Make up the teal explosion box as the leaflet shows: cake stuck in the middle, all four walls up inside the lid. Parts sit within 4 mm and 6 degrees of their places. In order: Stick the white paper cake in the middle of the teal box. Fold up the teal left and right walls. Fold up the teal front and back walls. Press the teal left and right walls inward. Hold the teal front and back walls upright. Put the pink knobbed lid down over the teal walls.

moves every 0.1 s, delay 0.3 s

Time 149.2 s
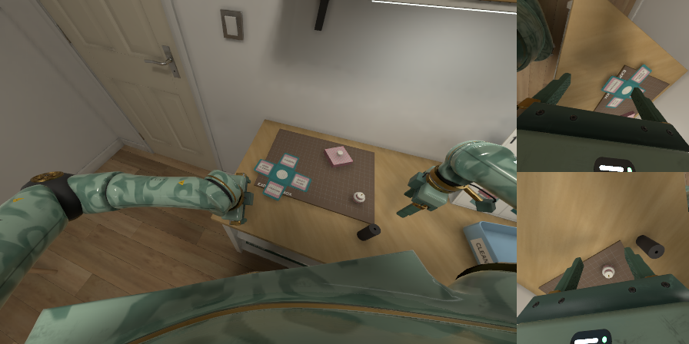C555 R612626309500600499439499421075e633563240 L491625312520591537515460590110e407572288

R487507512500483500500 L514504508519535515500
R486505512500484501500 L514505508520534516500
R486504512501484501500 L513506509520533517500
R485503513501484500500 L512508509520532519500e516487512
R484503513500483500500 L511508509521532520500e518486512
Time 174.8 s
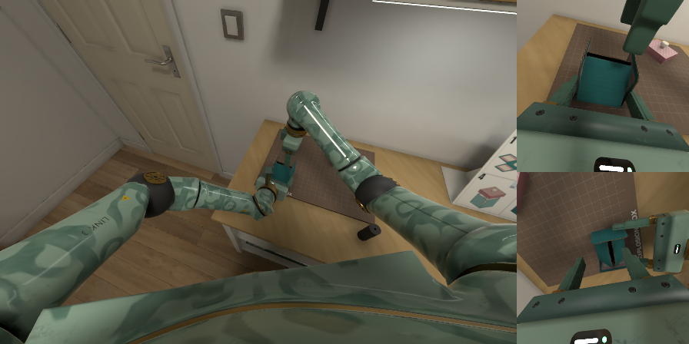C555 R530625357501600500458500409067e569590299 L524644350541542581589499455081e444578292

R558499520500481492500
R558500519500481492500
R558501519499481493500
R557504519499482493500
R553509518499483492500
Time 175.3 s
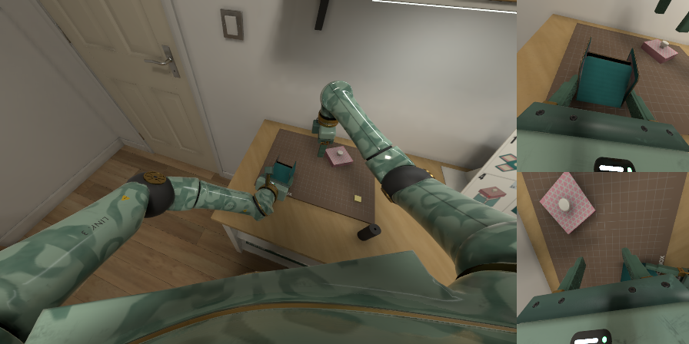C555 R560624367511599501486503401067e582583301 L523644350541542581589499455081e444578292

R538518512499485493500
R520523506499488495500
R508516503500493496500
R502506501
hold
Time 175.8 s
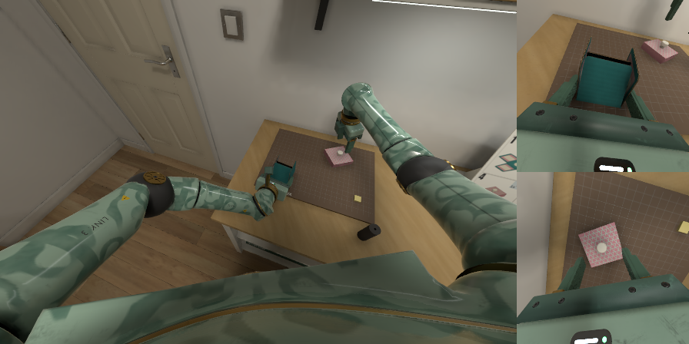C555 R584630376522597503516499401067e588577303 L523644350541542581589499455081e444578292

hold
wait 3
R499499500
hold
hold
hold
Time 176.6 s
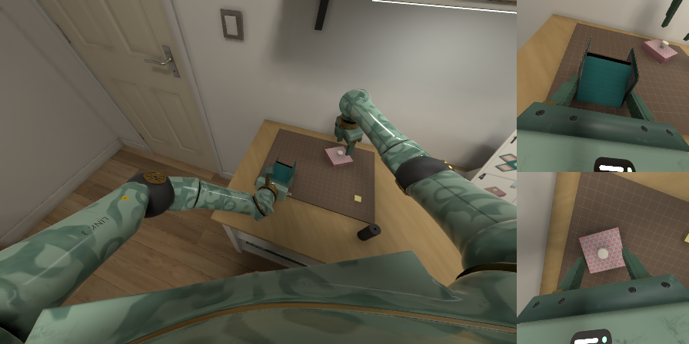C555 R586633376525597504520499402067e588578303 L523644350541542581589499455081e444578292

R500513500
R501526501
R501528501
R501520500
R500511499
hold
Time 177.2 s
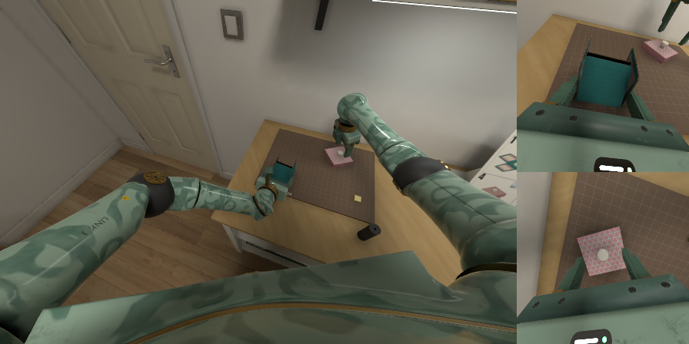C555 R586638377525597504520499402067e586578304 L523644350541542581589500455081e444578292

hold
R500499500501500500460
R500499500500500500460
R500499500500500500469
hold
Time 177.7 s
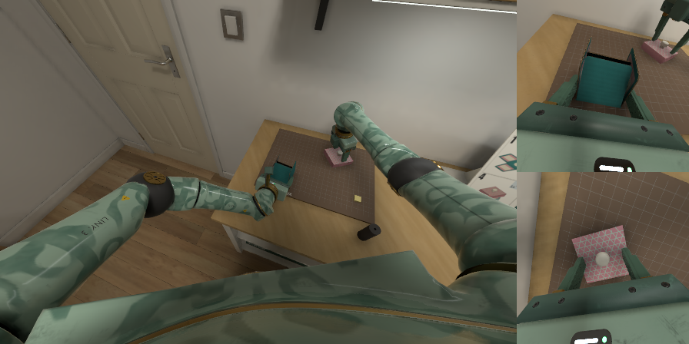C555 R586644377525597504520499402067e585579304 L523644350541542581589499455081e444578292

hold
hold
R500486500
R498470499500501501500
R493457497500506501500
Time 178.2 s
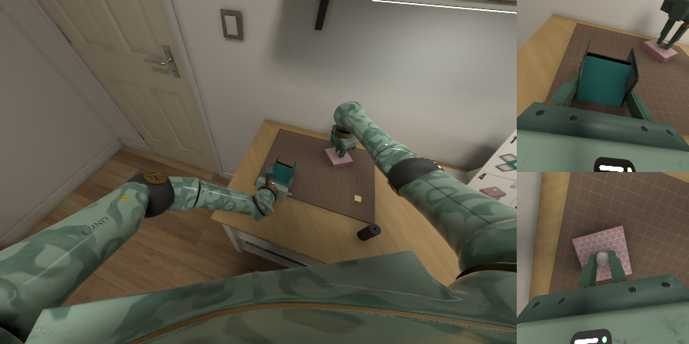C555 R586644377525597505520499402023e585579304 L523644350541542581589499455081e444578292

R486452494500512501500
R472456490499515500500
R460466486499516500500
R451480483499516500500
R447491481499516500500e485500506
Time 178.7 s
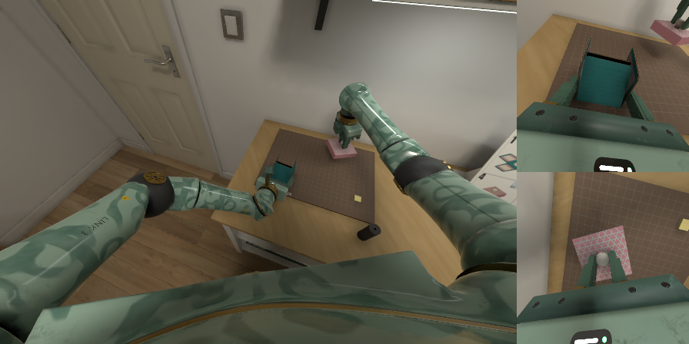C555 R582626375524597503509501400023e587578303 L523644350541542581589499455081e444578292

R445498480499517500500e493490509
R446500480499517500500e496482513
R445500480499517500500e493478516
R446500479498517500500e487478517
R445501479498516500500e479484514
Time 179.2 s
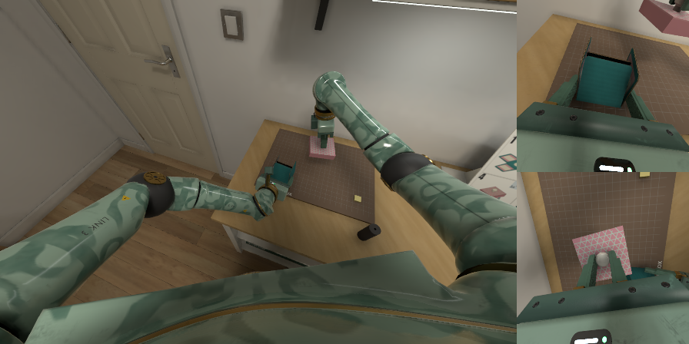C555 R555619366523597496480501402023e581578306 L523644350541542581589499455081e444578292

R447503481499513500500e473493510
R458506485499508500500e475500505
R471508489e481504501
R485505494
R495502497
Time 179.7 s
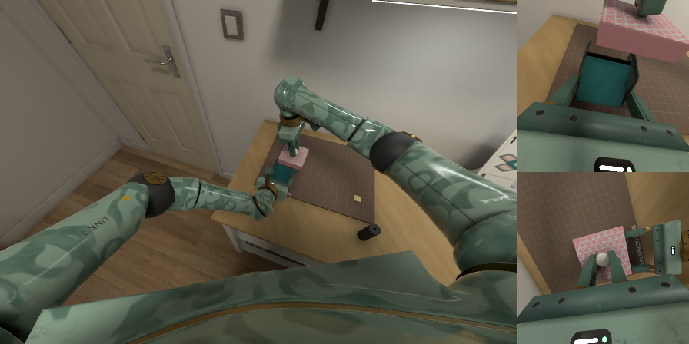C555 R528620356522597489455500411023e572569313 L524644350541542581589499455081e444578292

hold
hold
R500502500
R500505500
R500510499
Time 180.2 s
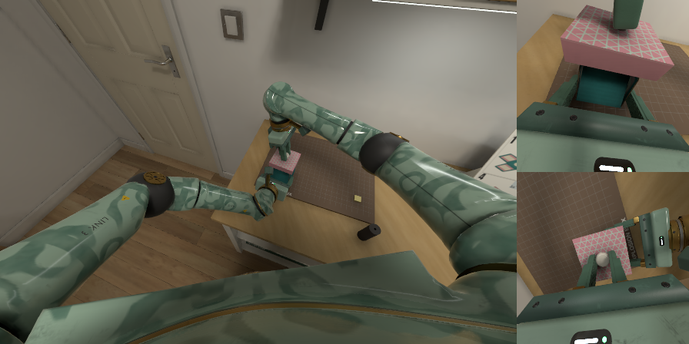C555 R522622353522597488454499411023e567570313 L523644350541542581589499455081e444578292

R500513499
R500512500
R500508500 L500500500500500500529
R500504500
hold
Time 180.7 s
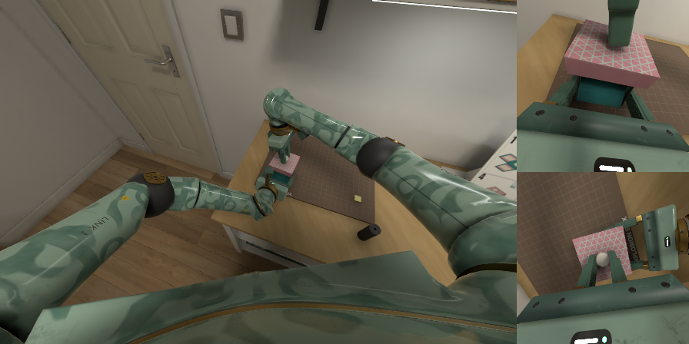C555 R522626353522597488454499411023e566573312 L523644350541542581589499455081e444578292

L500499499
hold
R500502499
R500505499
R500504499
hold
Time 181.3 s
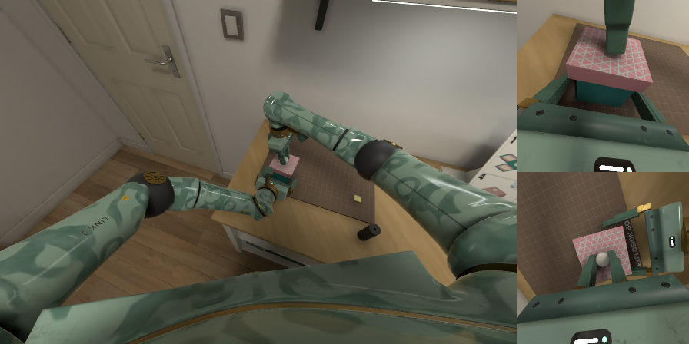C555 R522628353521597488454499411023e565574312 L523644350541542581589499455110e444578292

hold
R500502500
R501504500
hold
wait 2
R501502499
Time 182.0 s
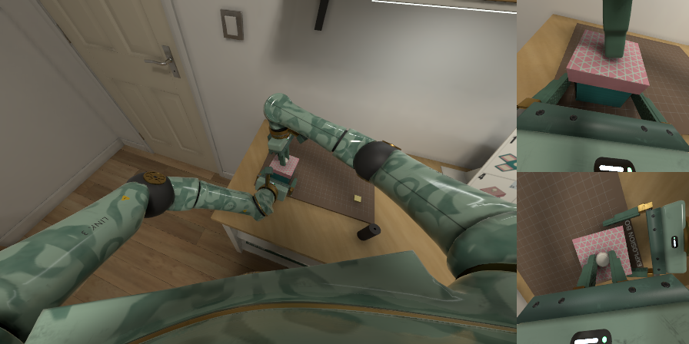C555 R522629354521597488454499411023e565575312 L523644350541542581589500455110e444578293

R500501499500500499532
hold
R501500499
R501499500
R500497500 L499498498
R499488500 L493494487
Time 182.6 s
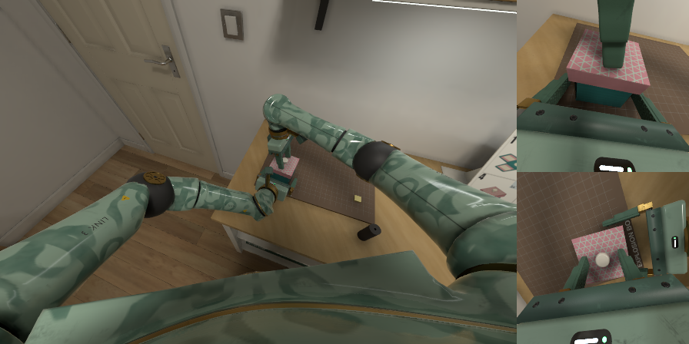C555 R522630353522597488454499411055e565575311 L523644350541542581589499455110e444578292

R498477500 L487488474
R496465501 L481483462e468497501
R496458501500500501500e507469514 L478480457
R497459502 L479481458
R498466501500500500500 L482484464
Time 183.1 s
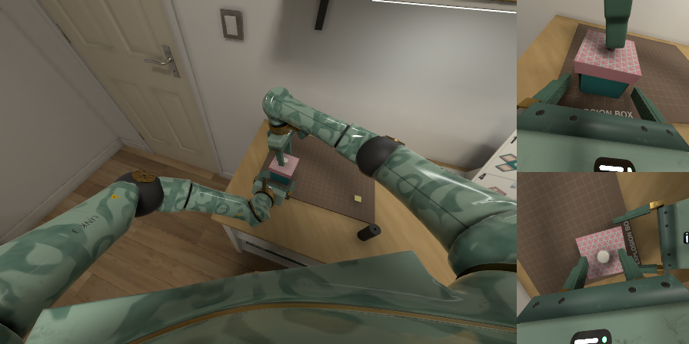C555 R522623353522597488454499411055e566572313 L520641343541542581589499455110e439577293

R499480500 L489490478
L496496492
hold
hold
hold
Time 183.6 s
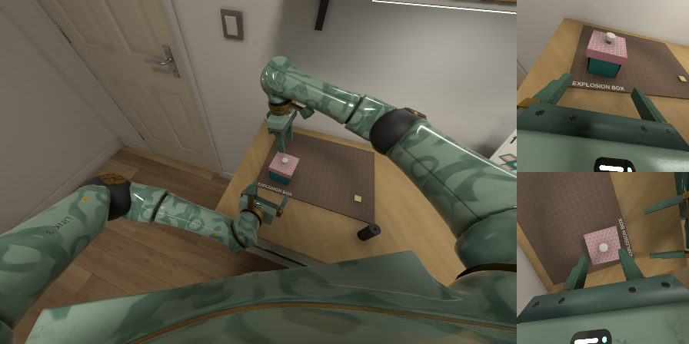C555 R521607354522597489454500411055e569559318 L511634326541542581589500455110e424578291

hold
R500499500 L500500499
hold
hold
hold
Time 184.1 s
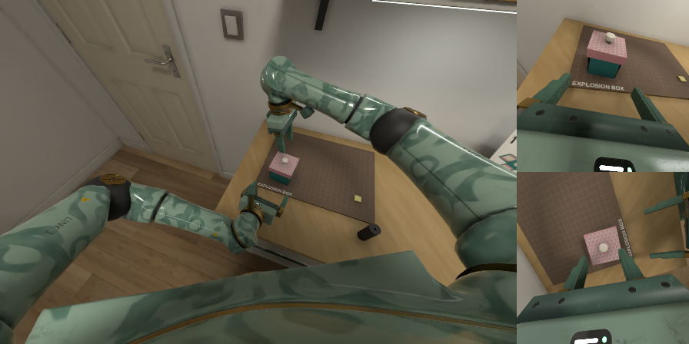C555 R521607354522597488454500411055e568559318 L511633326541542581589499455110e424578290

hold
hold
hold
hold
hold
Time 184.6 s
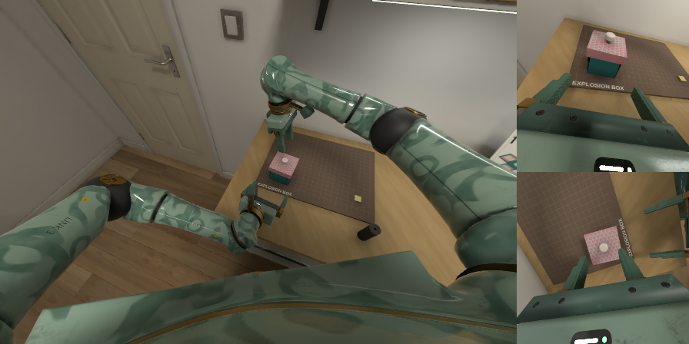C555 R521607354522597488454500411055e568559318 L511634326541542581589499455110e424578290

hold
hold
hold
hold
hold
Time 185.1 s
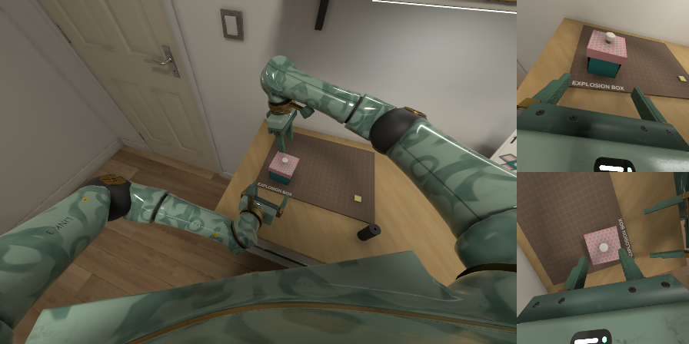C555 R521607354522597488454500411055e568559318 L511634326541542581589499455110e424578290

done
